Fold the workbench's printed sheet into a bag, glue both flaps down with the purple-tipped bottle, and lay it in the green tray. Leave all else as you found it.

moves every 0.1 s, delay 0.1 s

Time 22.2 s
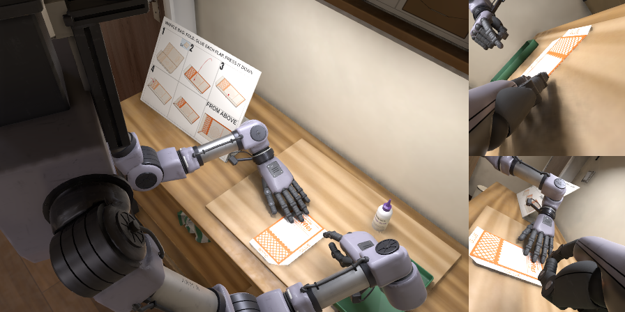C548 R560737383487595527470470591000t533578594i526610622m505541564r489537558l473536555e499703330 L529762442520598490452518586032t556397574i531354594m505344599r480355598l456380588e439713433

Li499504505m500504505
Lm500505506
Rt500493508m500499505
Rt497472524i500498501m500499522r500500502 Li499505506m500505506
Rt491443531i500497502m500526553r500501504l500500502 Li499505506m500505506
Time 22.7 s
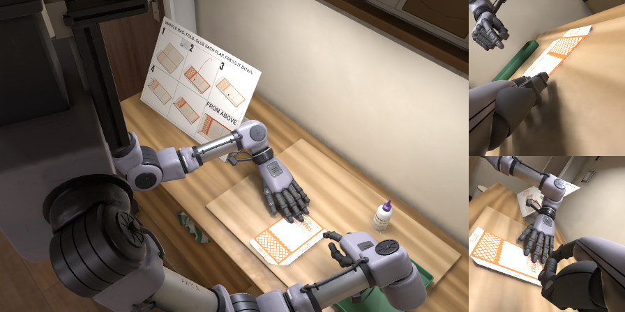C548 R560737383487595527470470591000t533577596i526610622m505540564r489537558l473536555e499703330 L529762442520597490452519586032t556397574i531355595m505345600r480355598l456380588e439713434

Rt486427523i500496503m500559556r500502506l500501503 Li499506506m500506506
Rt485436508m500559538r500502506l500501504 Li499506506
Rt489459497m500541510r500502504l500501503 Li499506506m500506506
Rm500520500 Li499506506
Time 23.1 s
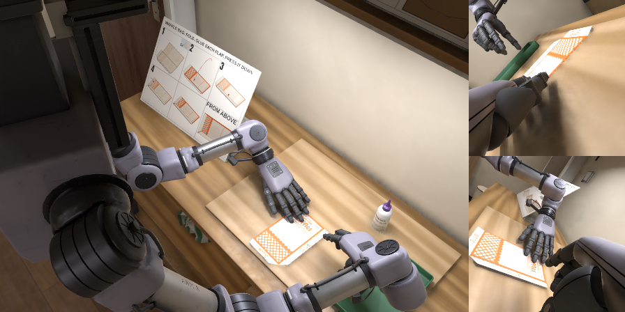C548 R560737383487595527470470591074t521507627i526606624m505587626r489539564l473537557e499703330 L529762441521597489452520585031t556397574i530356596m505346601r480355598l456380588e439713434

R500500500 Li499506507m500506507
Rm500506500
Rt500499500 Li499505506
Li499506507l500500499
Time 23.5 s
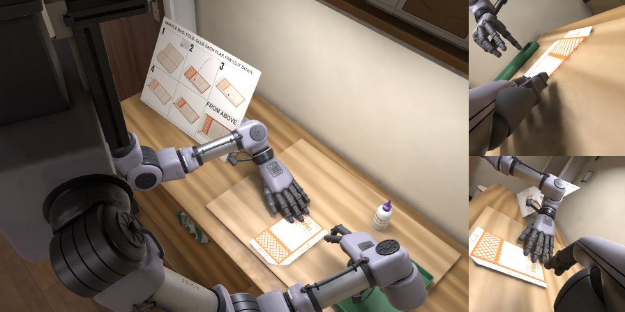C548 R560737383487595528470470591096t515488623i526604625m505606626r489540566l473537559e499703330 L529762441521597489452520585030t556397574i530357596m505346602r480355598l456379587e439713434

hold
R501500500500501501500t500508502i500498501m500498500
R503499501500504503500t500511502i499495501m500494500 Ll499497496
R507498503500508505500t500510501i499492500m500491500
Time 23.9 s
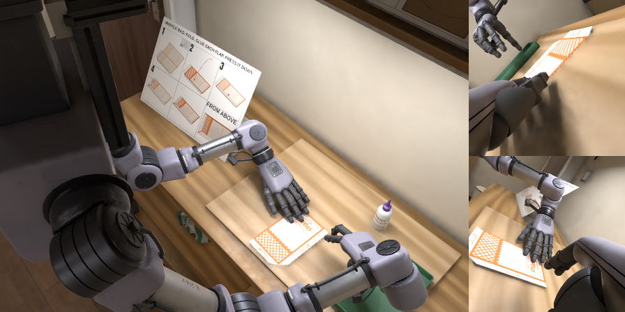C548 R561737383486595528472469591096t515491624i526603625m505605625r489540566l473537559e499703330 L529762441521597489452520585030t556397574i530357597m505346602r480355598l457381590e439713434

R513497505499514509500t500509500i499490500m500489500
R519496507499520513500t500502499i499492499m500489500 Li499506506
R524495508501525515500t500503500i500498500m500495500
R525495509502527517500m500499500
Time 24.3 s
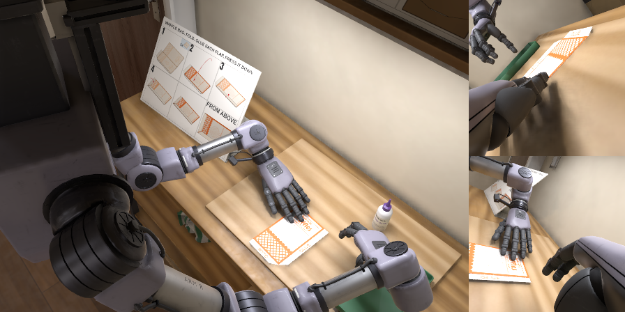C548 R567735386478593531499468595075t515501624i525591626m505592625r489540566l473537559e502701330 L529762441521597489452520585030t556397574i530357597m505347602r480355598l456380588e439713434

R526495510502528519500t500512500i500496500m500496499r500500499l500500499
R526496510503527519500t500502500i500498500m500498500r500499500l500500501
R526496509505527519500t500508500i500496500m500495500r500500499l500501500
R525496509506527519500t500495500i500501500m500501501r500500501l500500501
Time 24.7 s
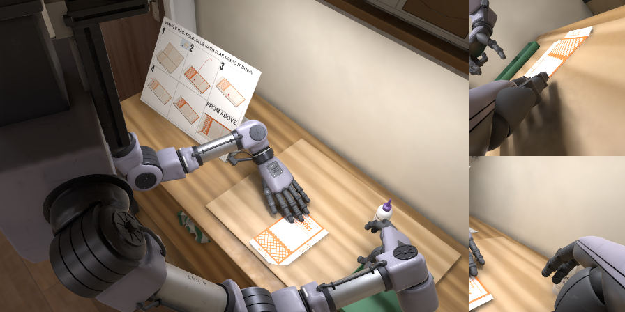C548 R578733390468583546546471584067t515507625i524589626m505590625r489540566l473537559e505698331 L529762441521597489452520585030t556397574i530357597m505347602r480355598l456380588e439713434

R525497510507526519500m500501500
R524498511508525519500
R525498511509526520500
R523498511510525519500
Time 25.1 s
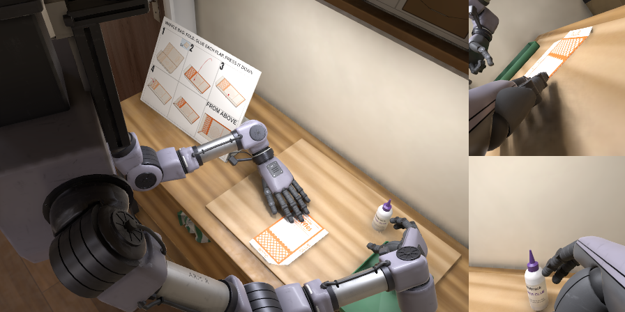C548 R590731396468566568581483556071t515504625i524590626m505590625r489540566l473537560e507697333 L529762441521597489452520585030t556397574i530357597m505347602r480355598l456380588e439713434

R519499511510522516500
R516501511509519513500
R510503510506513509500
R505503508504508505500
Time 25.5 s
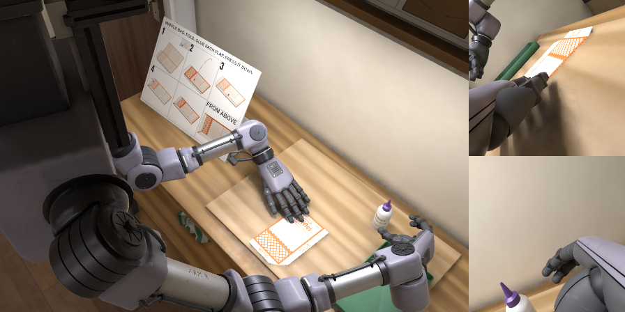C548 R598730401478549584596497527072t515503625i524590626m505590625r489540566l473537560e506697336 L529762441521597489452520585030t556397574i530357597m505347602r480355598l456380588e439713434

R502502504 Li499506507
R500501501500501501500
hold
Li499506506
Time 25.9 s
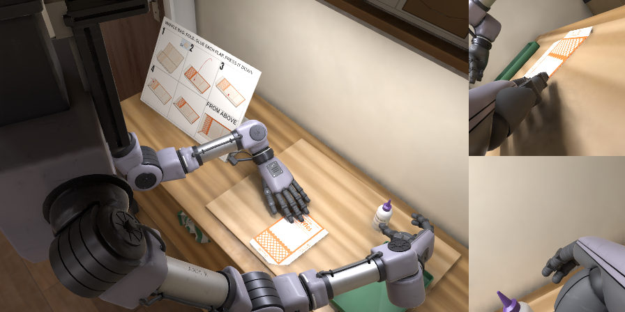C548 R599730403480546586597500522072t515503625i524590626m505590625r489540566l473537560e506697338 L529762441521597489452520585030t556397574i530357597m505347602r480355598l456380588e439713434

Li499505506
hold
hold
R499501499 Li499505505
Li499506506
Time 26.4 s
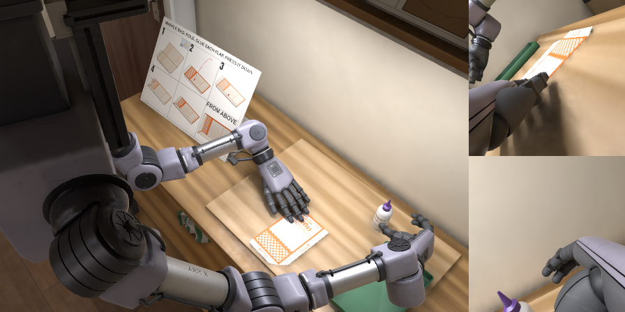C548 R599730403480546586597500522072t515503625i524590626m505590625r489540566l473537560e506697338 L529762441521597489452520585030t556397574i530356597m505347602r480355598l456380588e439713434

R499500499
Li499505505
Li499506506
R499504504
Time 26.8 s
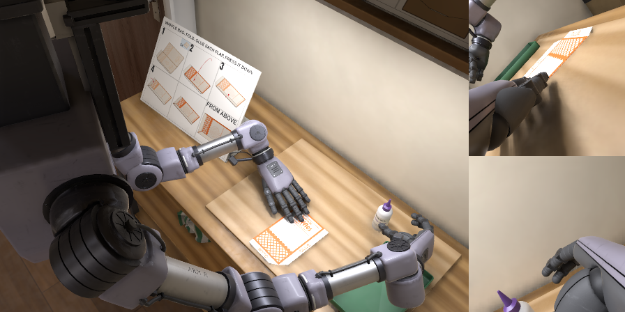C548 R599730402480546586597500522072t515503625i524590626m505590625r489540566l473537560e506697338 L529762441521597489452520585030t556397574i530357597m505347602r480355598l456380588e439713434

R497508509 Li499506506m500506507
R495511515
R495513517
R495513518 Lm500506506
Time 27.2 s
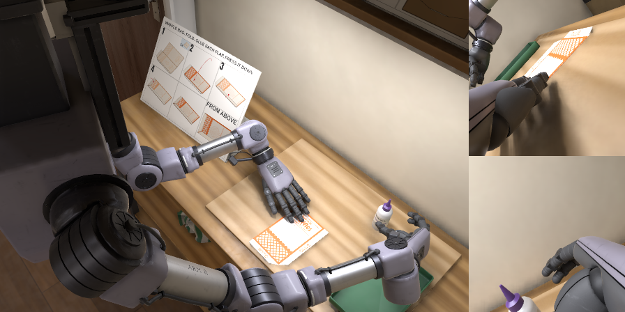C548 R598733406480546586597500522072t515503625i524590626m505590625r489540566l473537560e506697341 L529762441521597489452520585030t556397574i530357597m505346602r480355598l456379588e439713434

R495511517m500499500
R496510514t500503500i500497500m500496500 Ll500500499
R497509512t500507500i499493500m500492500
R498506508t500510500i499490500m500494500 Li499506507
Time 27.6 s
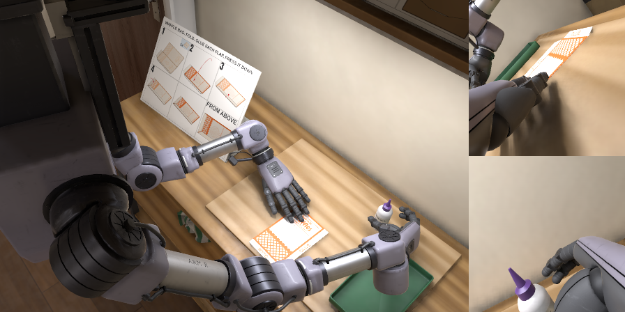C548 R596738414480546586597500522071t515504625i524589626m505589625r489540566l473537560e506695346 L529762441521597489452520585030t556397574i530357597m505347602r480355598l456380588e439713434

R499502503t500504500i500496500m500495500 Ll499497496
Rt500503500i500496500m500495500
Rt500503500i500497500
Ri500495500m500495500 Li499506506
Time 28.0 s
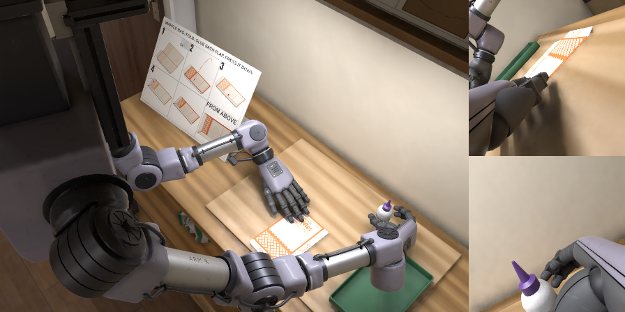C548 R596740416480546586597500522056t515511625i524582626m505582625r489540566l473537560e506695347 L529762441521597489452520585030t556397574i530357597m505347602r480355598l456381589e439713434

Rt500504500i500495500m500495500
Rt500504500i499495500m500495500
Rt500504500i499494500m500495500
Rt500504500i499494500m500495500
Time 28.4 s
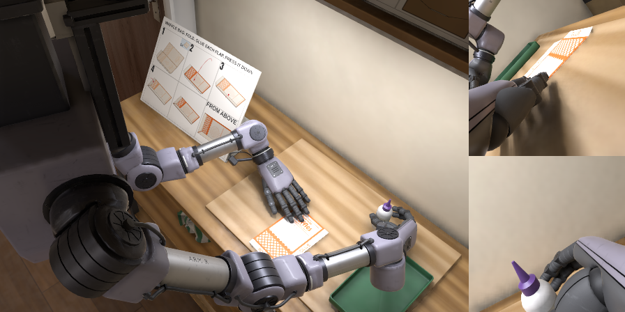C548 R596740416480546586597500522045t515515625i523576626m505576625r489540566l473537560e506695347 L529762441521597489452520585030t556397574i530357597m505347602r480355598l456380588e439713434

Rt500505500i499494500m500495500
Rt500505500i499494500m500495500
Rt500505500i499494500m500495500
Rt500500499i500496500m500499500
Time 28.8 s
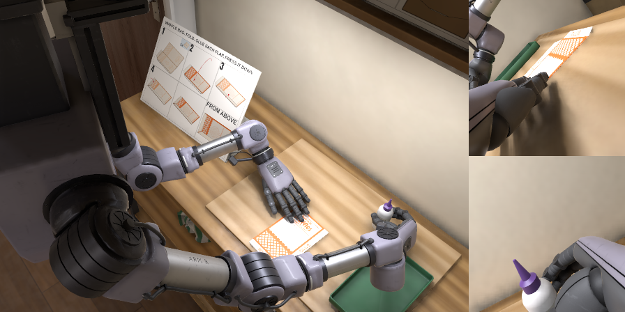C548 R596740416480546586597500522035t515519625i522569626m505570625r489540566l473537560e506695347 L529762441521597489452520585030t556397574i530357597m505347602r480355598l456380588e439713434

Rt500507499i500497499m500498499r500500499l500500499
Rt501514497i500494498m500495498r500500497l500500498
Rt502521496i499492497m500492497l500500497 Lm500505505
Rt502519496r500500497
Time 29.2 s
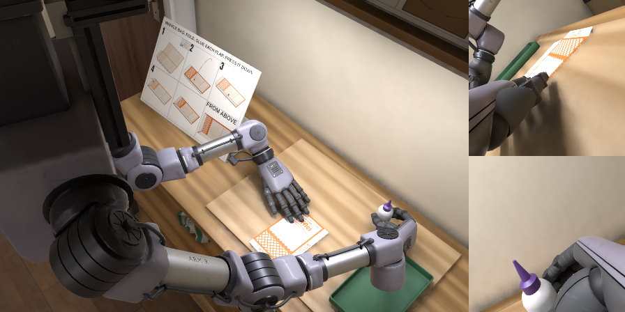C548 R596740416480546586597500522033t515520624i522567626m505569625r489540565l473537559e506695347 L529762441521597489452520585030t556397574i530357597m505347602r480355598l456380588e439713434

Rt501519496i499491497m500491497r500500497l500500497
Rr500500497
Rr500500497l500500498 Lm500505506
R499500500i499491498r500500497l500500498
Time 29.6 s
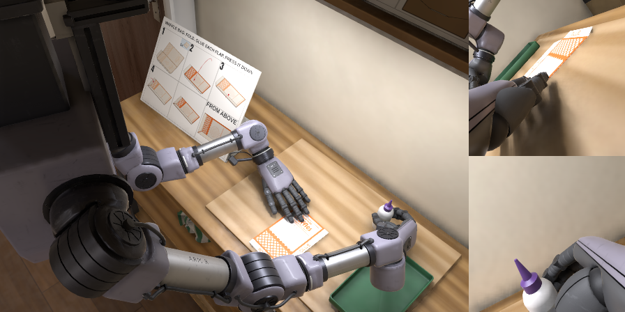C548 R596740416480546586597500522031t515521624i522566625m505568625r489540561l473537555e506695347 L529762441521597489452520585030t556397574i530357597m505347602r480355598l456380588e439713434

R499494500
R499486500500500499500r500501497l500501498
R496482501498496494500
R489483502494491487500
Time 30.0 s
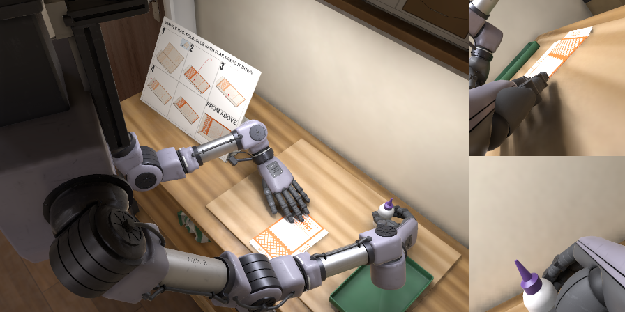C548 R596737416481547586598499522031t514521624i522566625m505568625r489540558l473538553e505696347 L529762441521597489452520585030t556397574i530357597m505346602r480355598l456380588e439713434

R484487502491487479500t503518496r500501499l500501499 Li499506507
R481495502490484474500
R481500502490483472500
R481502501491483471500r500501499l500501499 Lm500505505
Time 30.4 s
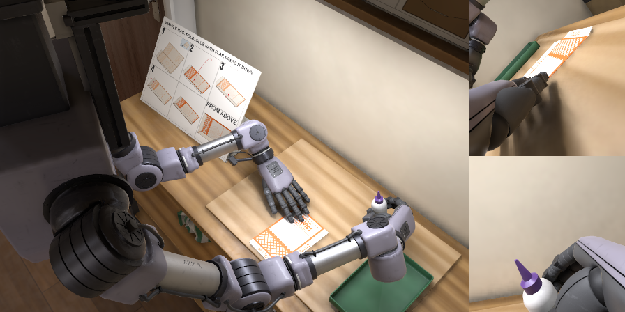C548 R589732416482563576588476541031t515521624i522566625m505568625r488542556l473539552e500700347 L529762441521597489452520585030t556397574i530356597m505346602r480355598l456380588e439713434

R482503501491483470500 Li499505506
R482504500491483470500 Lm500506505
R483504500492483470500 Li499505505
R485503500493484469500 Li499506506
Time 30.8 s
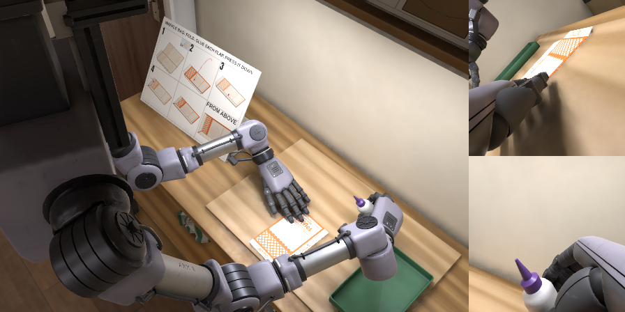C548 R582734416497579562557450566031t515521624i522566625m505568625r488543556l472540551e494704346 L529762441521597489452520585030t556397574i530356597m505347602r480355598l456380588e439713434

R486503500493484469500 Lm500507507
R485503501493484468500
R486502501494485468500 Li499506506
R487501500495485469500 Ll500500499
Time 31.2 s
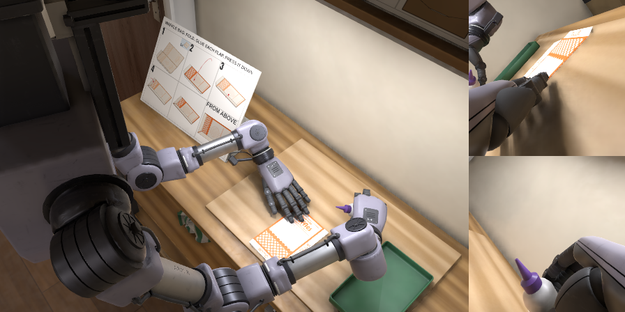C548 R577735416522581555512442581031t516521624i522566625m505568625r488543556l472540551e489707345 L529762441521597489452520585030t556397574i530357597m505347602r480355598l456379587e439713434

R488501500496485468500
R488501501496485467500
R487500502496486467500 Lm500506507l499497496
R487500502497486467500
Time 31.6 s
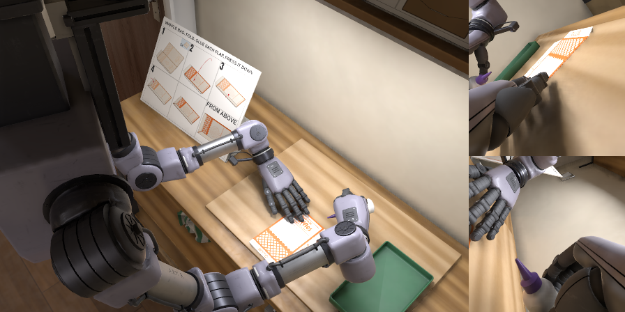C548 R572735417547568557467454582031t516521624i522566625m505568625r488543556l472540551e484709344 L529762441521597489452520585030t556397574i530357597m505347602r480355598l457381590e439713434

R488501502498487470500 Lm500506508
R489503501499489473500 Lm500506507
R491505501499492478500 Lm500505506
R494508501499494486500t500519496 Lm500506507
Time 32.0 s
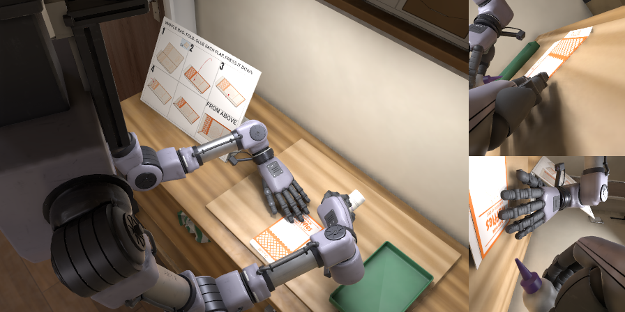C548 R568735418562544565436480574031t516521624i522566625m505568625r488543556l472540551e479711343 L529762441521597489452520585030t556397574i530357597m505347602r480355598l456380588e439713434

R497506501500497494500 Lm500506506
R499502499500499498500 Lm500507507
R499501499 Lm500505505
hold
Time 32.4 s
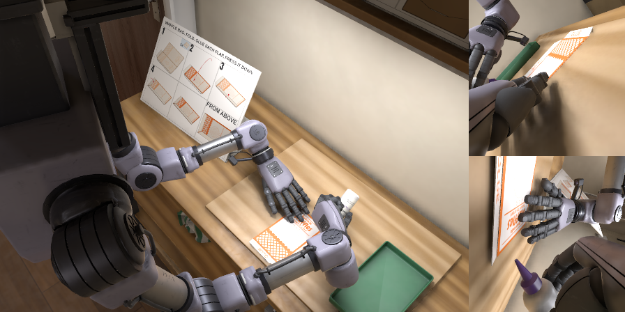C548 R566737418564536568430490571031t515521624i522566625m505568625r488543556l472540551e478712343 L529762441521597489452520585029t556397574i530357597m505347603r480355598l456380588e439713434

hold
R501504501 Lm500504503
R502509502 Lm500504503
R502511502 Lm500504502
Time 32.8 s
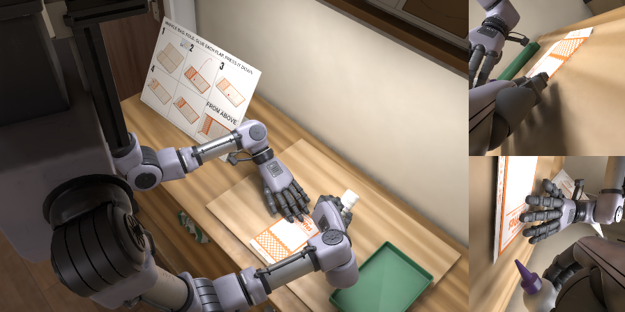C548 R566737418564536568430490570031t515521624i522566625m505568625r488543556l472540551e478712343 L529762441521597488452521585029t556397574i530358598m505348604r480355598l456380588e438713434

R501510501 Li499504505
R499508500 Lm500504502
R497506498 Lm500505503
R494504495 Lm500506505
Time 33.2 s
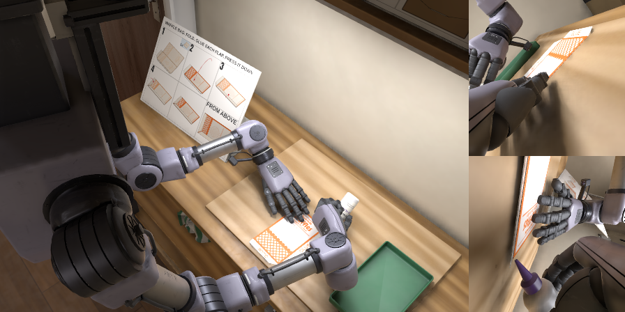C548 R567742419564536568430490571031t515521624i522566625m505568625r488543556l472540551e479711343 L529762441521597489452520585030t556397574i530356596m505347601r480355598l456380588e439713434

R490502492500499500500 Li499505505
R487500490501498501500 Lm500505505
R485500488 Li499505506m500504504
R485501487500499501500t502518496 Li499506506m500505506
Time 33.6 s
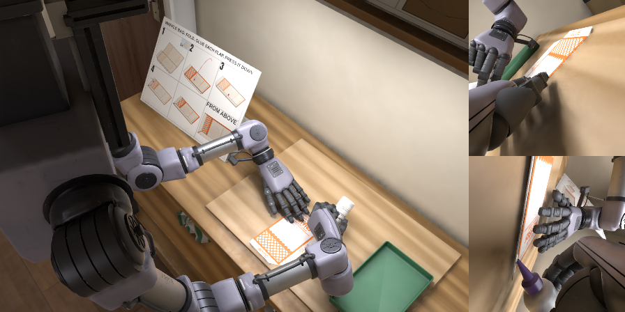C548 R563742416562536569429489570031t515521624i522566625m505568625r488543556l472540551e476713340 L529762441521597489452520585030t556397574i530356596m505348601r480355598l456380588e439713434

R484501488500498501500 Li499506507m500504505
R485500489501498500500 Lm500505506
R485500488501498500500 Lm500505506
R485501488501498501500 Lm500505507
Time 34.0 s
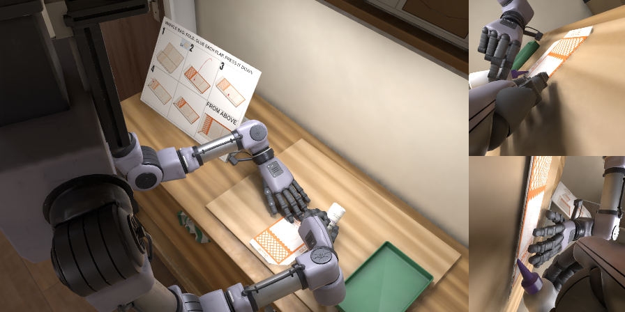C548 R556742411561536571428488568031t515521624i522566625m505568625r488543556l472540551e470715335 L529762441521597489452520585030t556397574i530356596m505347601r480355598l456380588e439713434

R485500488501498501500 Li499505506m500506507
R485500488 Li499506506m500506507
R485501488500498501500 Lm500505506
R485500488 Li499507506
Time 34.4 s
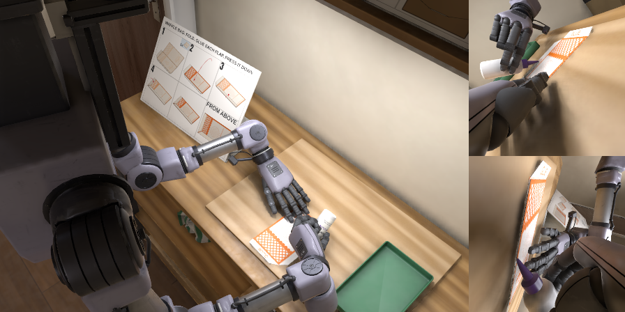C548 R549742406559536573426487566031t515521624i522566625m505568625r488543556l472540551e465716329 L529762441521597489452520585030t556397574i530356597m505347602r480355598l456380588e439713434

R486500488501498501500 Li499506506
R485501488501498501500
R486500488 Li499507507
R485500488501498501500 Li499506507
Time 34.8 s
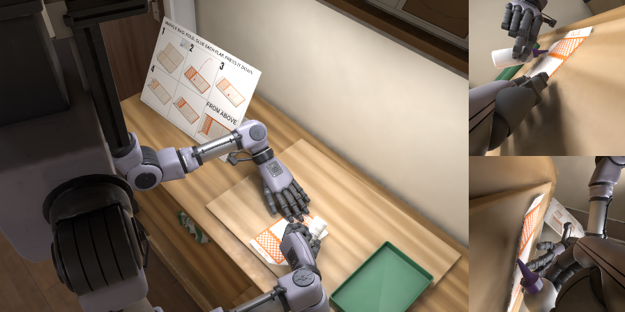C548 R543743401556537574424485564031t515521624i522566625m505568625r488543556l472540551e461717323 L529762441521597489452520585030t556397574i530357597m505347602r480355598l456380588e439713434

R486500489
R489497494 Ll500501500
R491494498
R490493500 Li499506506
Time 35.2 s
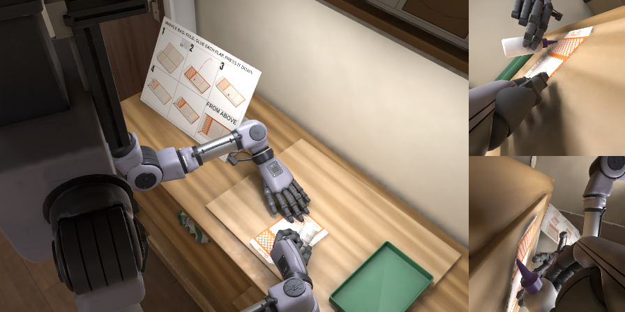C548 R537742397554537576424484563031t515521624i522566625m505568625r488543556l472540551e456716317 L529762441521597489452520585030t556397574i530357597m505347602r480355598l456380588e439713434

R487497501 Ll499496496
R486501501
R488503501
R492504501
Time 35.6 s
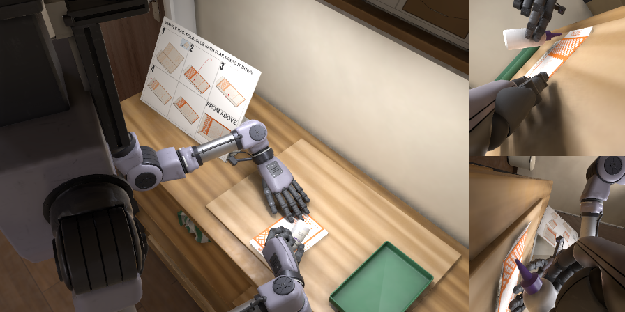C548 R532741397554536576424484563031t515521624i522566625m505568625r488543556l472540551e451717317 L529762441521597489452520585030t556397574i530357597m505347602r480355598l456380588e439713434

R495505502 Lm500505505l500500499
R495505504500499500500 Ll500499498
R494503506 Ll500500499
R492500509501499500500 Ll500501500
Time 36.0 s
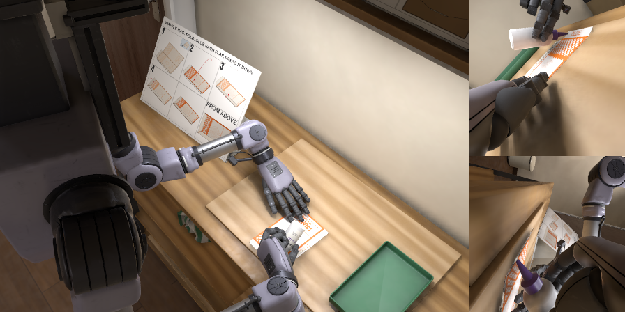C548 R529742398554536576423484562031t515521624i522566625m505568625r488543556l472540551e449717319 L529762441521597489452520585030t556397574i530357597m505347602r480355598l456380588e439713434

R489500512501498501500 Ll499498497
R488500513501498501500
R488500514501498501500
R489500513501498501500 Lm500504505
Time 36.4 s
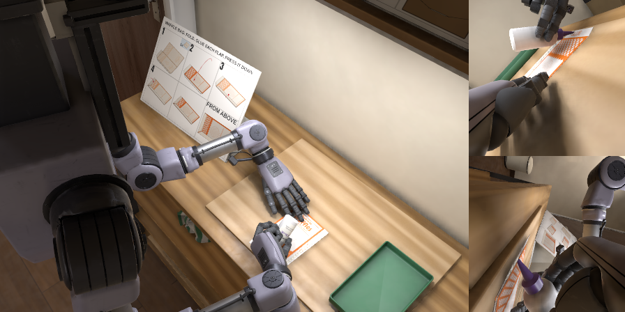C548 R525743403552536578422483560031t515521624i522566625m505568625r488543556l472540551e445717325 L529762441521597489452520585030t556397574i530357597m505347602r480355598l457381590e439713434

R489500513501497500500
R488500513501497500500
R489500513501498501500
R490498511 Lm500504504
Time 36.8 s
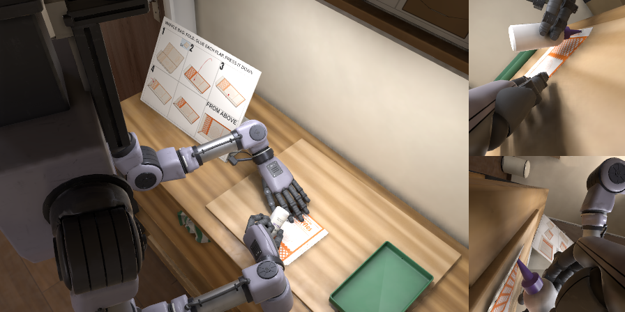C548 R520743409549535580420482557031t515521624i522566625m505568625r488543556l472540551e442717331 L529762441521597489452520585030t556397574i530357597m505346602r480355598l456381589e439713434

R493496508501499500500 Li499506507m500503504
R496494504
R498491501500499500500 Lm500504504
R499493500 Lm500505505
